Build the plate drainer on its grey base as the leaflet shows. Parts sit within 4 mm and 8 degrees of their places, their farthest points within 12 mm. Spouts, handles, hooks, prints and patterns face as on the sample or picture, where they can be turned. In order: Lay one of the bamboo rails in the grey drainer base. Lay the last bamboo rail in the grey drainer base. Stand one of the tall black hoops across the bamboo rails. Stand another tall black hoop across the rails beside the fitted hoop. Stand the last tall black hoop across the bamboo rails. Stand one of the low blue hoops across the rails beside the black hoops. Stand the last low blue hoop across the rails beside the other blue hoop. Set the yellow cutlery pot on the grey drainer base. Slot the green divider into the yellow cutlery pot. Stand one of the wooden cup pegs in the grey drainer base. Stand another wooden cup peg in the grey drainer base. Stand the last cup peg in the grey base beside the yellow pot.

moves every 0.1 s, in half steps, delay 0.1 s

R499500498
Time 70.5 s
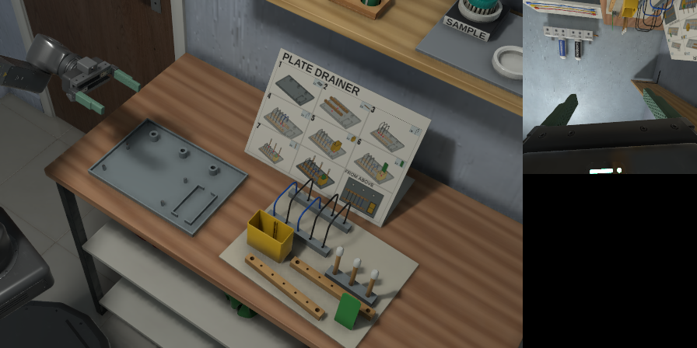C550 R431769524582507443555518581110e357701499

B501495504
B505484516
B510469531
B515456543
R507500496 B517448550
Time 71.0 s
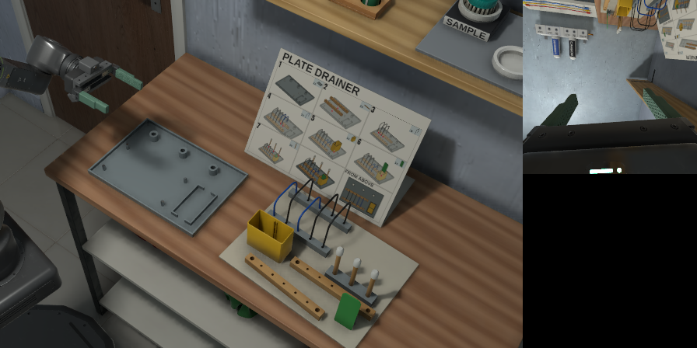C550 R434769526585507448550518585110e361701497

B518447552
B517451549
B514459540
B509472528
B504488513
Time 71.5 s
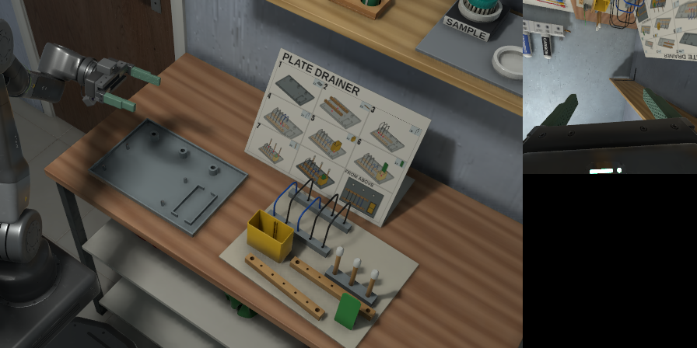C550 R446769529593507463535518592110e378701488

hold
hold
hold
hold
hold
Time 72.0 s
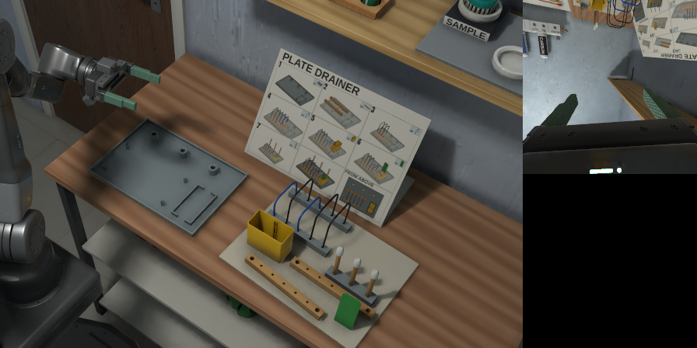C550 R446769530593507464534518592110e380701488

hold
hold
R504498492503504501500
R509496484507506503500
R517494474514512507500
R522492464521518510500
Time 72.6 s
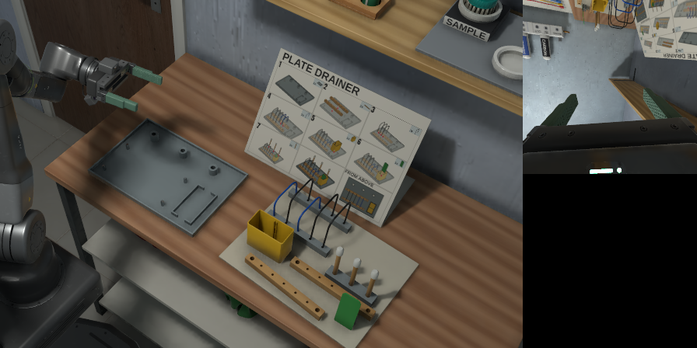C550 R447768528592510462537515592110e381700485

R526490456524520511500
R527490451527522511500
R523492448529524512500
R520494451529522512500
R518496452528522510500
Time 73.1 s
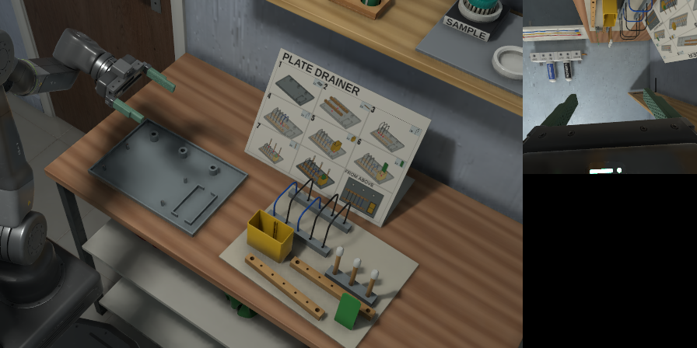C550 R454766517582527450552500585110e382698477

R517496453528522510500
R513498455528522510500
R512498456528522510500
R510500457528522510500
R507502460530522509500
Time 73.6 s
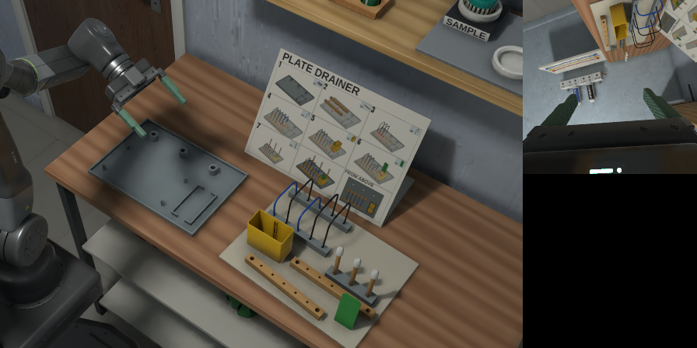C550 R458766505567549445569485571110e381696466

R505502461530522509500
R504502463530522509500
R502502467530522509500
R501502468530522509500
R498502468531522506500
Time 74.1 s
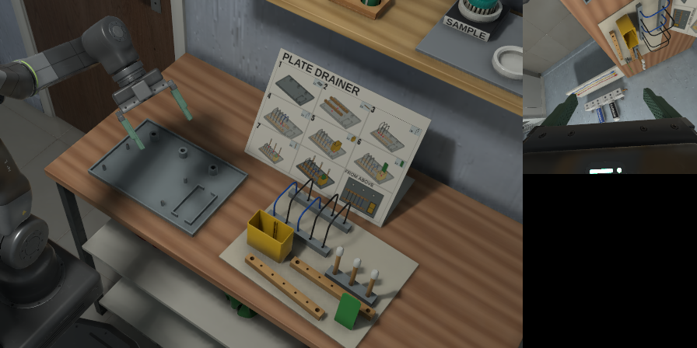C550 R460766495551569449583475550110e378696457

R497502471531522506460
R495504474531520506460
R496504479531522506460
R496502479531522506500
R495502482531522506460
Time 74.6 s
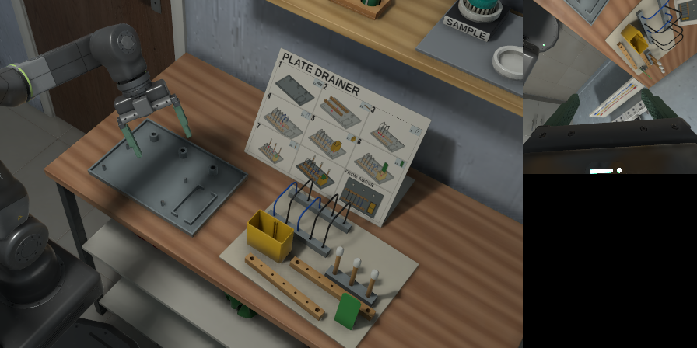C550 R459768488537585462592470524093e373696449

R493504483531522506465
R493504486531522506500
R494502487529522504500
R494502492529522504500
R494502492529522504500
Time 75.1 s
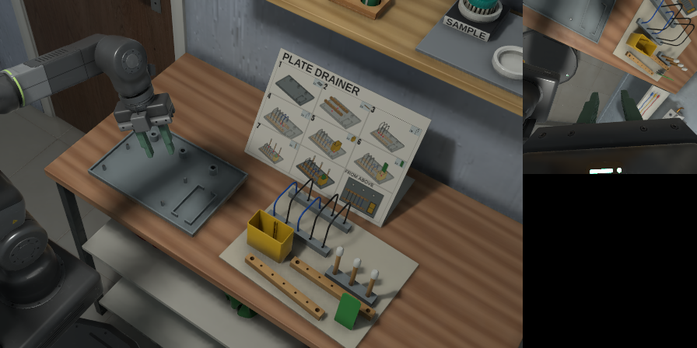C550 R458768484526595482596472496036e367696445

R496502493529522504500
R494502494529522504500
R495502496529524504500
R496504498529524504500
R499504498528524506500
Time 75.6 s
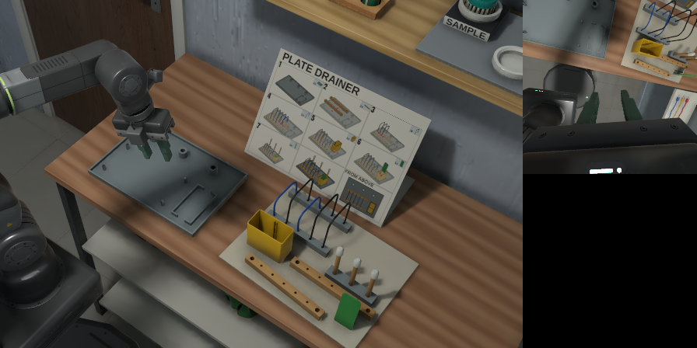C550 R456769482521598504593481469036e361697444

R499502498528522506500
R500502500527522504500
R500502500522520504500
R501502502517516503500
R501500502511510502500
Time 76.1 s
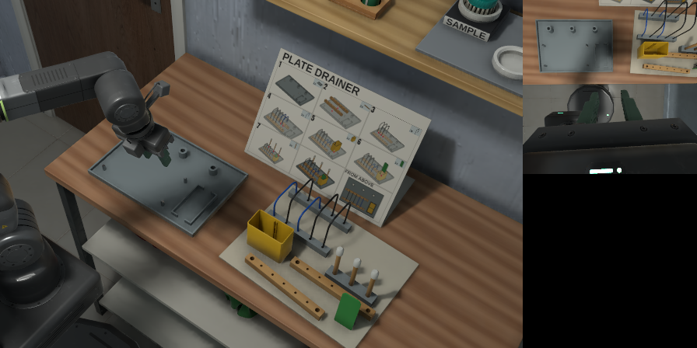C550 R456770481519595523585496448036e357698445

R498500501508506502500
R500500500
hold
hold
hold
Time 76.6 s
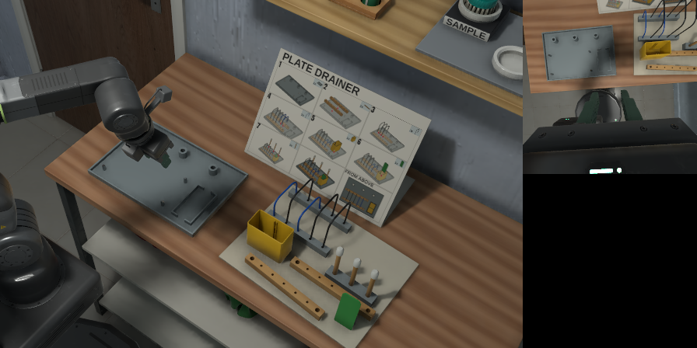C550 R456770481519594529582500443036e356698446

R509502496
R522504493498496501500
R538516484495488503500
R550528478492480506500
R562538473487472506500
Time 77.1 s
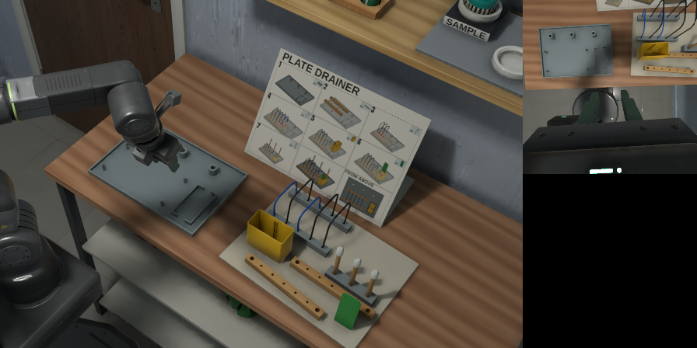C550 R462772479516595527586500448036e361697449

R565542471484468506500
R567544470484466506500
R564544469484464506500
R564544469483464504500
R564544469482464502500
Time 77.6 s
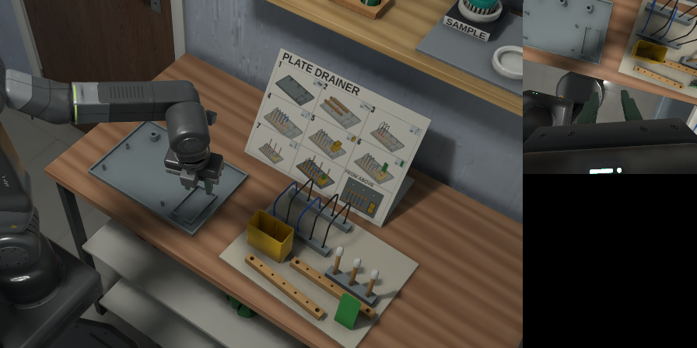C550 R480784471503598517597501477036e387696457

R564542469484466501500
R560542472484468501500
R553540474487474499500
R545536477489480498500
R531528484493488497500
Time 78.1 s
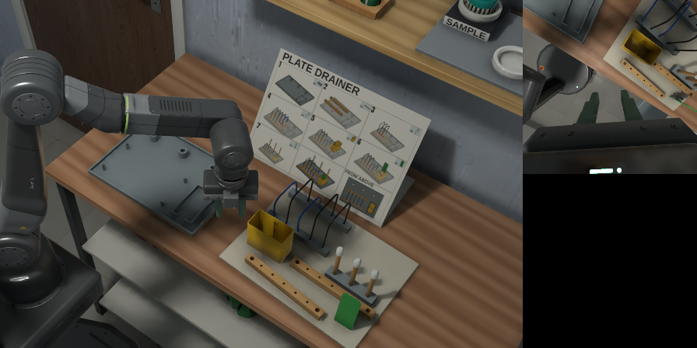C550 R496795464499600504600501505036e409701461

R514518493
R503508498
hold
R498500501500500500500
R498498501
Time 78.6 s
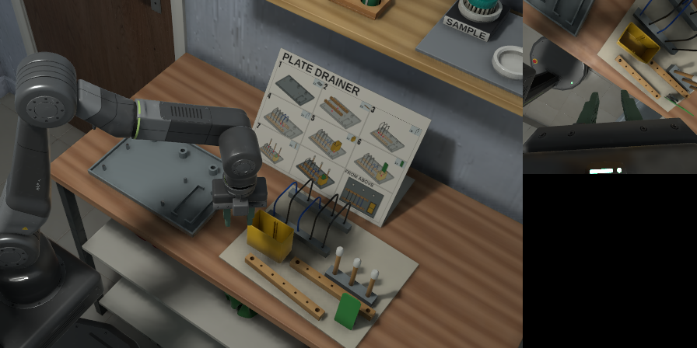C550 R499799462500600502600500509036e415703461

R500498500
R505500497
R514506493499498498500
R530520487494490499500
R544534480492482498500
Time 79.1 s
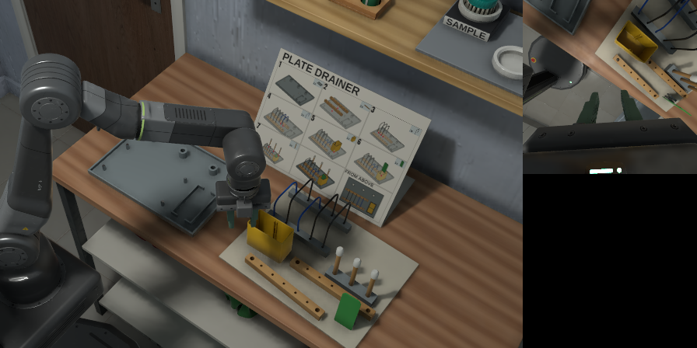C550 R502800461500600502599500510036e417703461

R553546474489474498500
R556550472486468497500
R557552474483466497500
R557554474484466494497
R557556474484464491500
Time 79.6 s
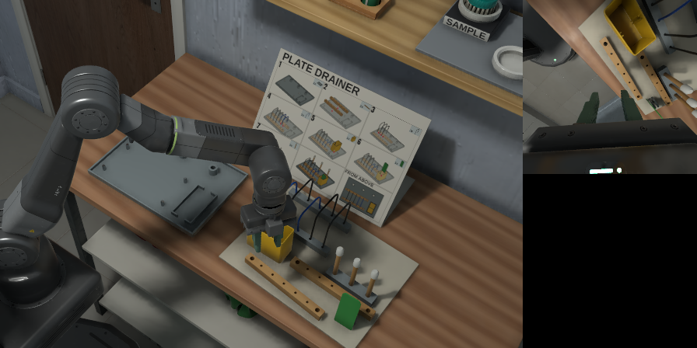C550 R517813454503599490593501536036e432711463

R554556473486464490500
R554558476486466490500
R550560478486466490500
R543562481488466489500
R532560486491470489500
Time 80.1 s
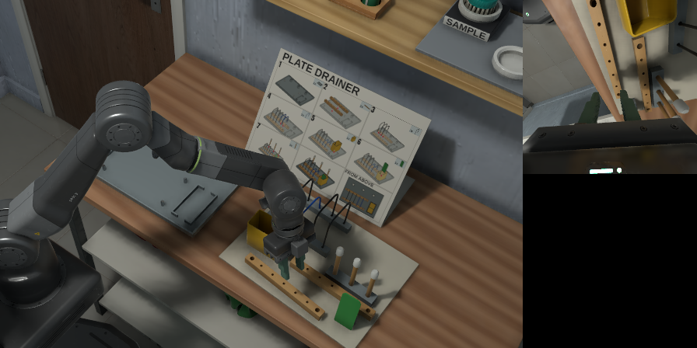C550 R533831447517596480575501566033e447722464

R519560492492478491500
R508556497496486493500
R502544499
R498526497
R497510499
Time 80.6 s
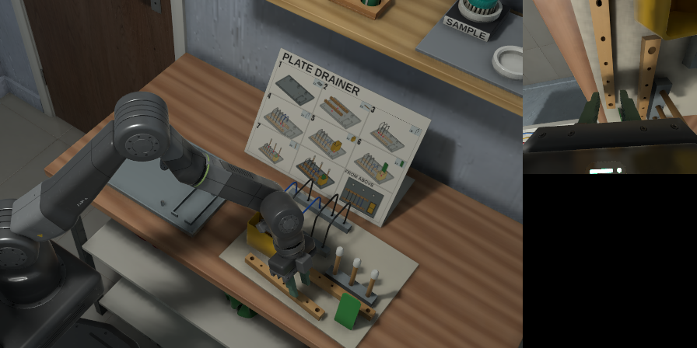C550 R536844446523595478567501575033e453728465

hold
hold
R497498499
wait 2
R494498499
R494496499
hold
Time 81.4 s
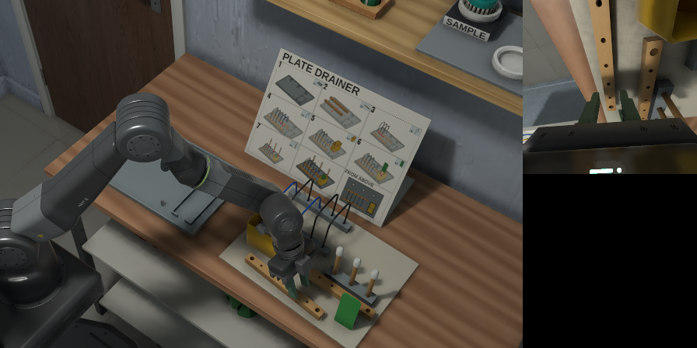C550 R536845446523595478567500574033e453728465

hold
hold
R497508499
R497518499
R497528499
R497532499
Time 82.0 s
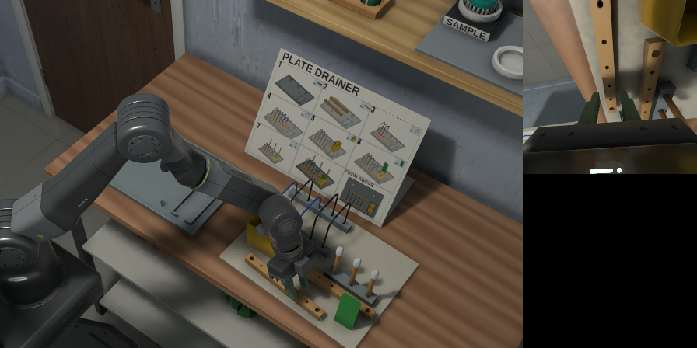C550 R536846446523595479567500574033e454729465

R497526499
R497516499
hold
R497502499
hold
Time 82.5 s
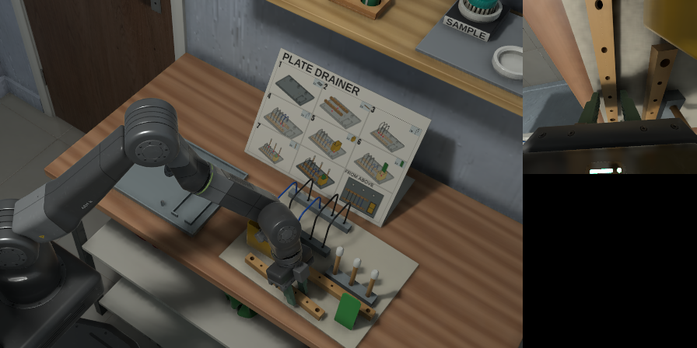C550 R536852446523595478567501574033e457732465

R497498499499500498467
hold
R498498501500500500500
hold
hold
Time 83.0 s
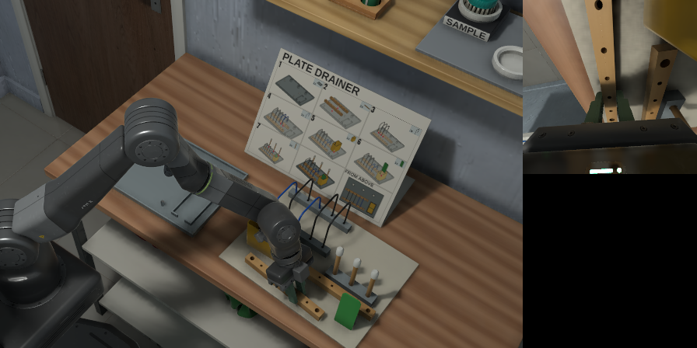C550 R536852446524595478567501574020e457732465

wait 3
R497488499
R497474499
R499452498
R496436501
R489416509
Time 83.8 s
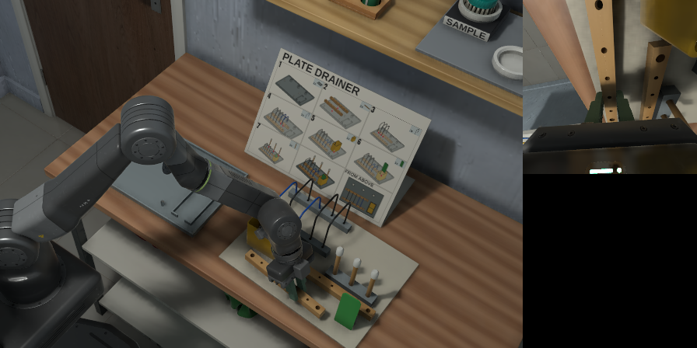C550 R536848446524595478567501574020e455729465

R480408521500498500500
R463416539
R448432556500496500500
R436452569
R430468575500496500500
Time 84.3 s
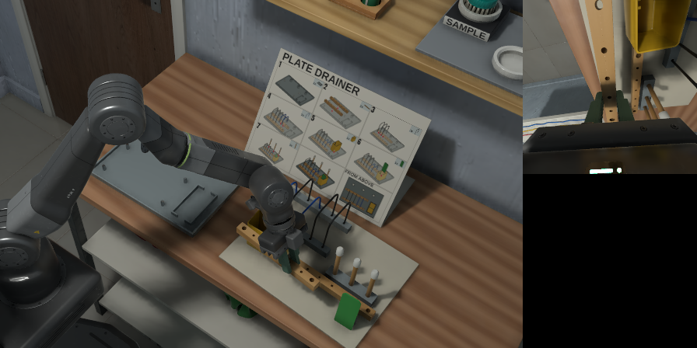C550 R529827454524595479566500576020e440717467

R428482579
R426490580501498502500
R426496580501496502500
R427500582
R427502582500496500500
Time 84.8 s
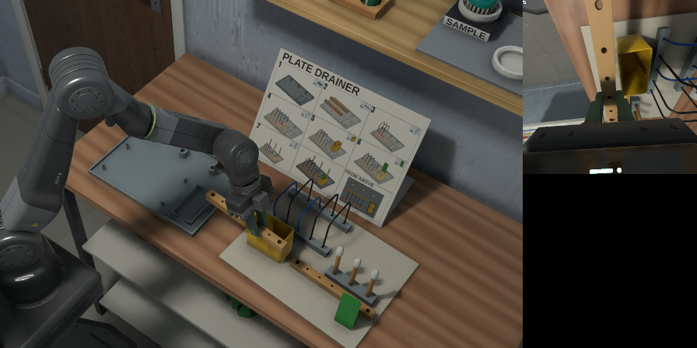C550 R510822475525595479563501577020e425709474

R426506580
R426506580500496500500
R426510580
R426510580501498502500
R428512579501496502500
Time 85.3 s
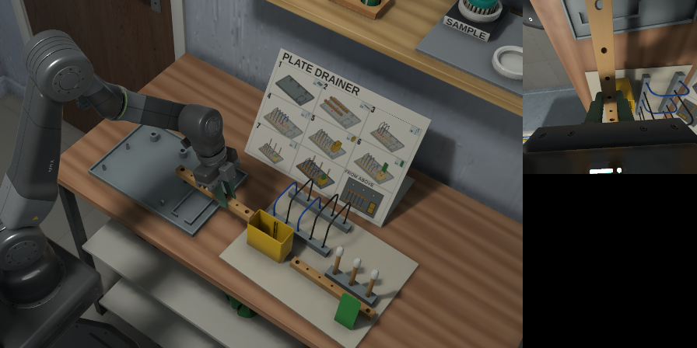C550 R491824497526594479561501579020e414706482

R428514579
R428516579502496499500
R428518579
R430520578501498502500
R430524578501498502500
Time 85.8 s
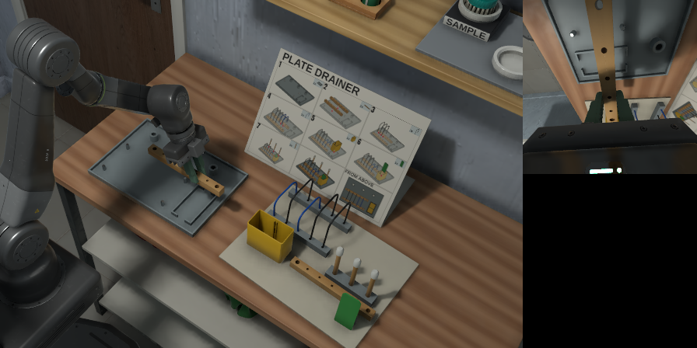C550 R472828518527594480559500581020e406706491

R431528577501496502500
R433534573
R441538566
R456544549
R471544529
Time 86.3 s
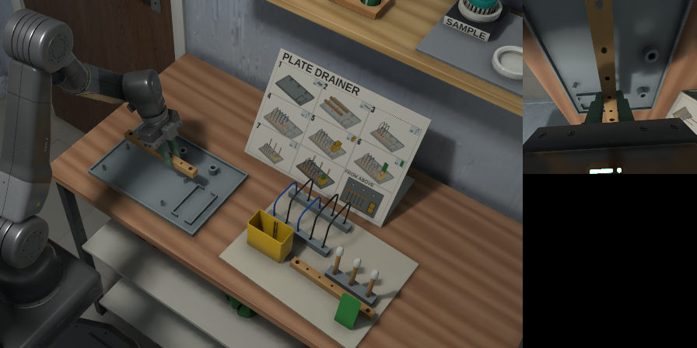C550 R454837538527594481557501582020e401711504

R486536512
R495524503
R501510497500498500500
R501502497
hold
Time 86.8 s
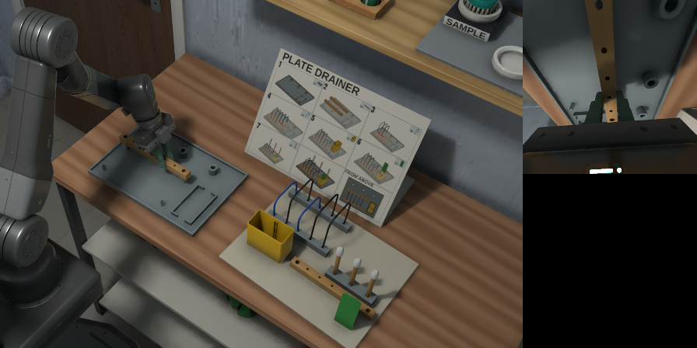C550 R450845542527594481556501583020e401715511

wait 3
R502498499
hold
R501498497
hold
hold
R499500498
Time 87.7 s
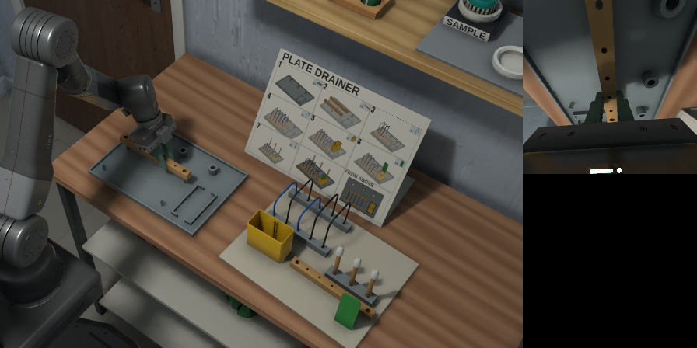C550 R451845542527594481556501583020e401715511

R500504500
R500506500
R499508498503500501500
R499510498
R499510498
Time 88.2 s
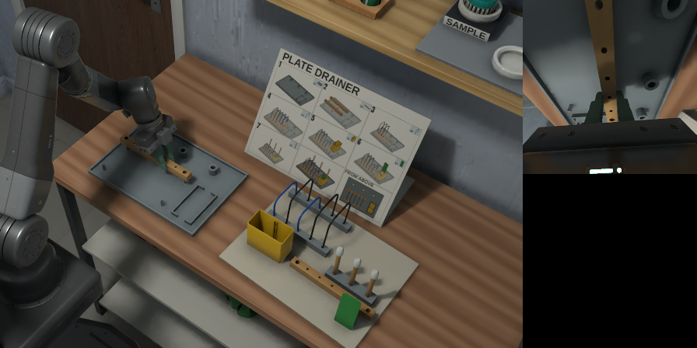C550 R451847542527595482556500583020e402716512

R500510500
R499510498
R499510498
R498512497
R501514497
